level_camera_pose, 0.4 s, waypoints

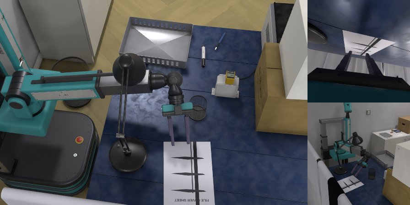R 78 1508 747, 9 59 -81, 99 0 11, 55. Camera 1580, -2 85 53, 100 2 0
R519877437509559419599500511055

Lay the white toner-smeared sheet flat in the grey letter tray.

R526884411501563423600500501055
